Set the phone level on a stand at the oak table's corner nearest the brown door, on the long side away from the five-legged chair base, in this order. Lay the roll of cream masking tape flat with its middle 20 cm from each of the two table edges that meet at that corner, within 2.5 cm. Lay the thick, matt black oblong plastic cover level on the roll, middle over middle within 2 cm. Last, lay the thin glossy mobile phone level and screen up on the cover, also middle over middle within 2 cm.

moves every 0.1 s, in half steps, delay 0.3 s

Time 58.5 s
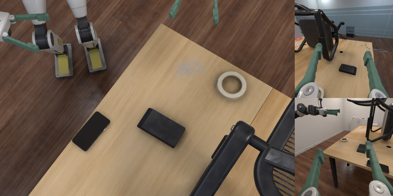C569 R402787422599507486488485402124e267817463 L526760416476507403405518525124e528783559

hold
L506510498
L514526495503498501500
L522542493506492501500
L529556490510486500500
L537566487514482500500
L541574486520476501500
L541578486522472504500
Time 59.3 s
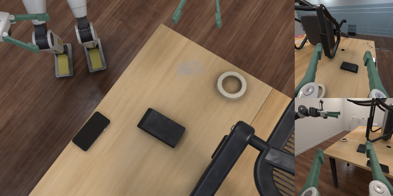C569 R402787422599507486488485402124e267817463 L531768414481511402404517521124e527784559

L541580486522472504500
L543580485522472504500
L544578487521472505500
L543578488522472507500
L541578489522472507500
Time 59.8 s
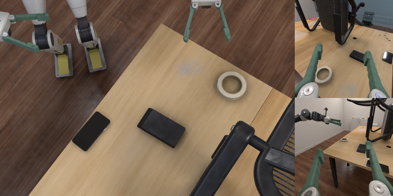C569 R402787422599507486488485402124e267817463 L542790410504530405401511500124e529783557

L543578488520472508500
L541578486520472511500
L541578486520472511500
L541578489520472511500
L539578490518474512500e514506447
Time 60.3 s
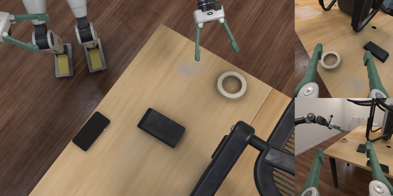C569 R402787422599507486487485402124e267817463 L555814406526550417404505473124e534782548

L536574490516476513500e508516444
L530568491513478513500
L524560493511484509500
L518548495506490505500
L514538495
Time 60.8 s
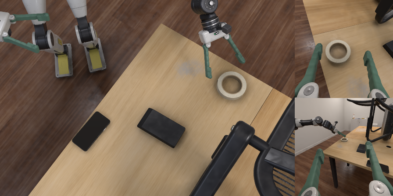C569 R403787422599507486487485402124e267817462 L565834403537565433412500452124e537784534

L509524499503498501500
L504510499
L500502500500500500500
hold
hold
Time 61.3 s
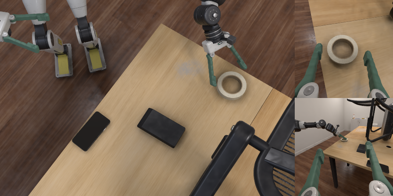C569 R402787422599507486488485402124e267817462 L568841402538567436414500449124e536788529

L505508494
L514522481
L517532476
L517532476
L513528479
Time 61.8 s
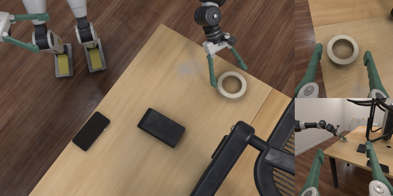C569 R402787422599507486488485402124e267817462 L569844401537567436414500449124e535789528

L507522485
L504512492
L503504498
hold
hold
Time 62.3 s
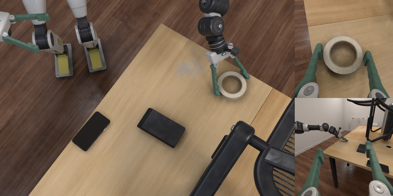C569 R402787422599507486488485402124e267817462 L573850396537567436414500449124e534792522

L500500500500500500474
hold
hold
hold
hold
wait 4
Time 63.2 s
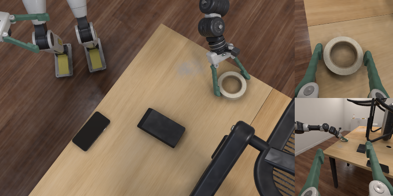C569 R402787422599507486488485402124e267817462 L573850396537567436414500449119e534792522

hold
hold
hold
L497484499e498500501
L494466499
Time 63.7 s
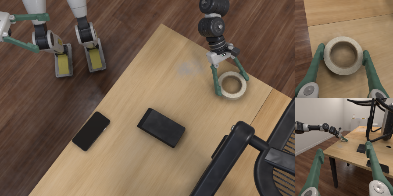C569 R402787422599507486488485402124e267817462 L573850396537567436414500449112e534792522

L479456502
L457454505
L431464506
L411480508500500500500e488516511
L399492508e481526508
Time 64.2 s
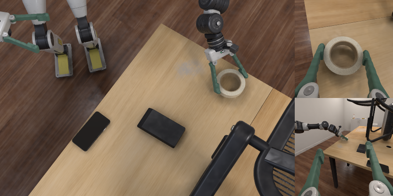C569 R403787422599507486488485402124e267817463 L568842396538567436414500449112e535791524

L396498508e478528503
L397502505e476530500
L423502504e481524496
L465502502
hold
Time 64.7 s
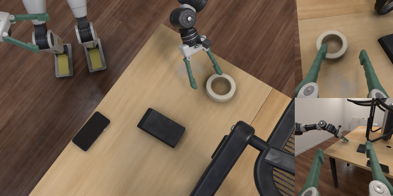C569 R402787422599507486488485402124e267817463 L539839399538567436414500449098e530797525

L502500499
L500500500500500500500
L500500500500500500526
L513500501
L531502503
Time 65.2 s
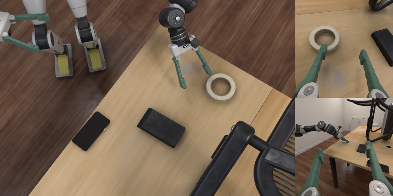C569 R402787422599507486488485402124e267817463 L536839399538567436414500449098e529798525

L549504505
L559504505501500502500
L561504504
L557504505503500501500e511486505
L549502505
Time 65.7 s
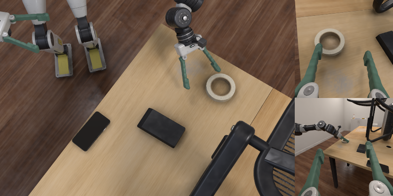C569 R402787422599507486488485402124e267817463 L548840399537567436414499449124e532794527

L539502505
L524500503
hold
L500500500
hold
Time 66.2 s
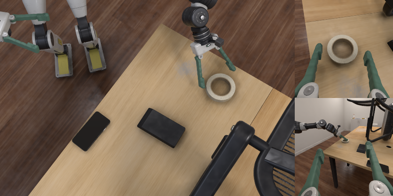C569 R403787422599507486488485402124e267817463 L558840400537568437414500449124e534791528

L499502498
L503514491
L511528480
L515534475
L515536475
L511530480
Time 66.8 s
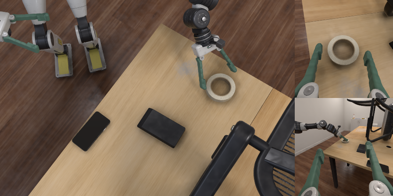C569 R402787422599507486488485402124e267817463 L559844398537568437414500449124e533792526

L507520485
L503510493
hold
L500500500
hold
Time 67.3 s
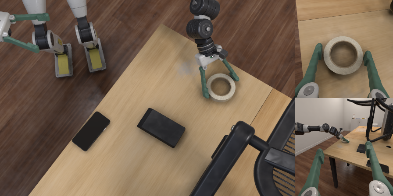C569 R402787422599507486488485402124e267817463 L562850394537568437414500449124e532795521

L500500500500500500474
hold
hold
hold
hold
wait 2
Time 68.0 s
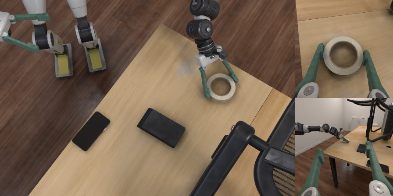C569 R402787422599507486488485402124e267817463 L562850394537568437414500449112e532795521

hold
L500484500
L496468501
L478456503e503496501
L456452506e499502503
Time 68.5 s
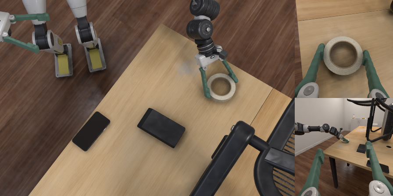C569 R403787422599507486488485402124e267817463 L562849394537568437414500449111e532795521

L430466511e493508505
L410480513e486518505
L398492514e479526502
L399498516e476528500
L408502514e476528500
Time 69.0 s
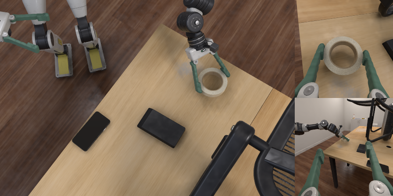C569 R403787422599507486488485402124e267817463 L547839396537568437414500449111e531796522

L417508510e477524499
L431514509
L445518508
L465524505
L484524501
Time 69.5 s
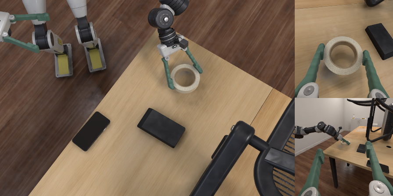C569 R402787422599507486488485402124e267817463 L522841400538568437414500449111e525802523

L496516501
hold
hold
hold
L500514500
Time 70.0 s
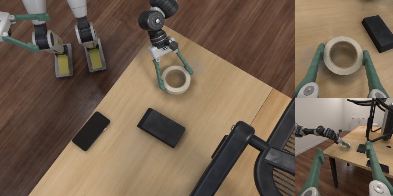C569 R402787422599507486488485402124e267817463 L518845400537568437414500449111e528800523

L500526500
L501524502
L501516502
L500508500
hold
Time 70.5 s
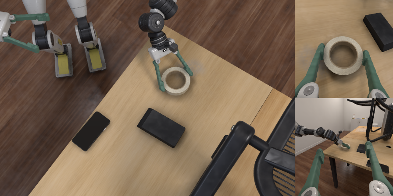C569 R403787422599507486488485402124e267817463 L518850400537568437414500449111e529798523

hold
L500502500500500500513
hold
hold
hold
hold
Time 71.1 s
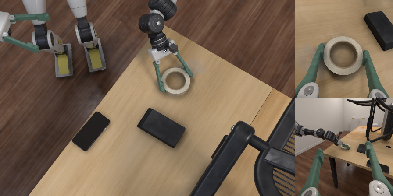C569 R402787422599507486488485402124e267817463 L518851400537568437414500449115e530798522

hold
L496484505500500500488
L493468507
L486456505
L481450496
L476452473500492500500
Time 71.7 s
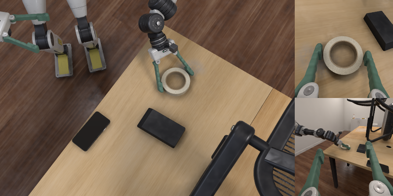C569 R403787422599507486488485402124e267817463 L518848401538568437414500449123e529798523

L469460444500482500500
L465476427500478500500
L466490426500476500500
L471498425500474500500
L469500422500472500500
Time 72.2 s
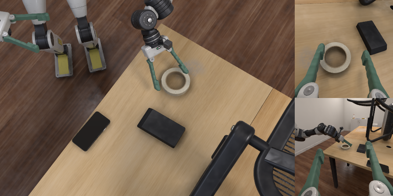C569 R403787422599507486488485402124e267817463 L511836393542568440418499442112e517810507

L467502420500472500500
L469504427500474500500
L473506436500478500500
L478508447499482498500
L482512456497488499500
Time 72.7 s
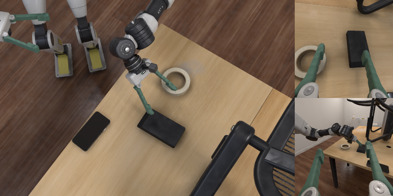C569 R402787421599507486487485402124e267817463 L502836370558567454438500421112e509805474

L487518467498494501500
L491516480
L496508491500500500500
hold
hold
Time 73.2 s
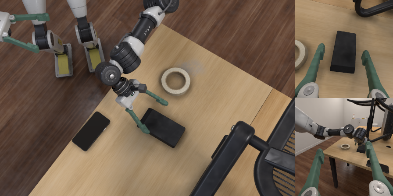C569 R402787422599507486487485402124e267817463 L498840359563567461447500415112e502800460

L512516497
L522532490
L527536486
L524534486501500502500
L519526489
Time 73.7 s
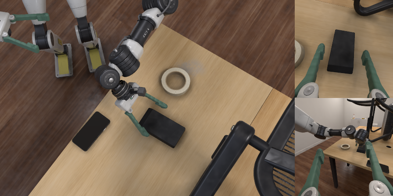C569 R402787422599507486488485402124e267817463 L499843358563567461447500415112e503799459

L512518492498500501500
L507510495
hold
hold
L501500502
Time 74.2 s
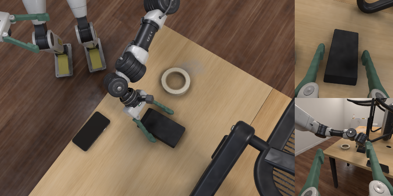C569 R402787422599507486488485402124e267817463 L504850355563567461447500415112e504797458

L501500502500500500463
hold
hold
hold
hold
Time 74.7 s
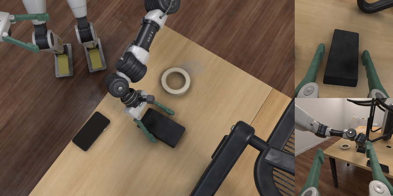C569 R402787422599507486488485402124e267817463 L504850355563567461447500415107e504797458

hold
hold
hold
hold
hold
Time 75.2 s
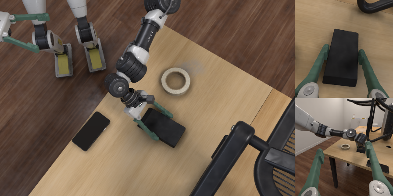C569 R402787422599507486488485402124e267817463 L504850355563567461447500415087e504797458

L500484500
L500466500
L503450508500504500500
L506442523500510500500
L514446546500522500500
L522458567502530499500
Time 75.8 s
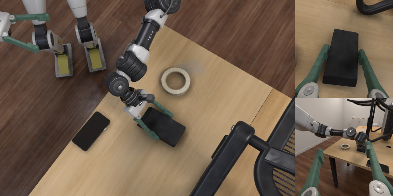C569 R402787422599507486488485402124e267817463 L504845355563567460447500415087e505798460

L525474580500534500500
L527486586499536498500
L525494587499536498500
L526498584500534500500e518520619
L525502580502530499500e520506607
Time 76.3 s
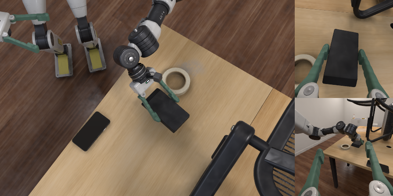C569 R402787422599507487488485402124e267817463 L509834372550567446427499432087e515807487

L525504575502528499500e533482606
L518514565501526502500e540466598
L516516552500520500500
L510522532500512500500
L504524517500506500500
